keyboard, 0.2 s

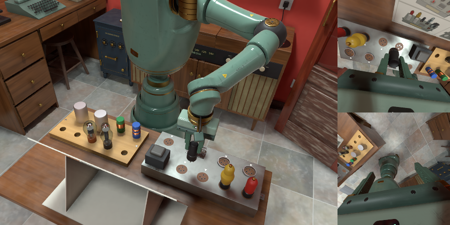R -432 304 1073, 0 100 0, -65 0 76, 110. L 111 613 547, -1 100 1, -94 -1 34, 27. Base. Camera 768, 4 66 75, 100 -6 0

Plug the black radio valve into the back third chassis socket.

L> d27 f22 s12 e1 x8
